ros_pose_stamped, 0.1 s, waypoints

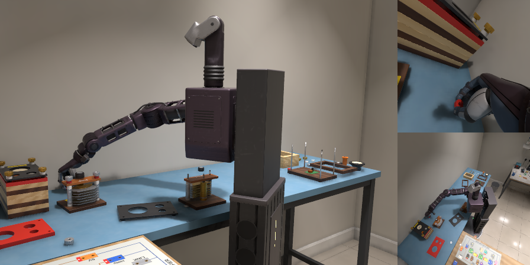R 650 25 26, 0 0 -100, 90 43 0, 11, tips 13 24 104, 21 48 105, 5 47 105, -8 33 51, -16 31 47. Base. Camera -377 1065 455, 40 -90 -15, -91 -41 1
pose: {position: {x: 0.6499, y: 0.0251, z: 0.0260}, orientation: {x: -0.535, y: -0.845, z: -0.001, w: 0.000}}
gripper: {position: 0.0106}
thumb: {thumb_x: 0.0130, thumb_y: 0.0241, thumb_z: 0.1043}
index: {index_x: 0.0207, index_y: 0.0479, index_z: 0.1051}
middle: {middle_x: 0.0045, middle_y: 0.0467, middle_z: 0.1051}
ring: {ring_x: -0.0079, ring_y: 0.0334, ring_z: 0.0509}
little: {little_x: -0.0165, little_y: 0.0314, little_z: 0.0474}
base: {forward: 0.0000, left: 0.0000, turn_left: 0.000}

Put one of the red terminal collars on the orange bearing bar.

pose: {position: {x: 0.6249, y: 0.0354, z: 0.0647}, orientation: {x: -0.540, y: -0.842, z: 0.002, w: 0.002}}
gripper: {position: 0.0001}
thumb: {thumb_x: 0.0138, thumb_y: 0.0345, thumb_z: 0.1014}
index: {index_x: 0.0195, index_y: 0.0428, index_z: 0.1033}
middle: {middle_x: 0.0052, middle_y: 0.0416, middle_z: 0.1026}
ring: {ring_x: -0.0080, ring_y: 0.0335, ring_z: 0.0510}
little: {little_x: -0.0159, little_y: 0.0313, little_z: 0.0476}
base: {forward: 0.0007, left: 0.0002, turn_left: 0.000}
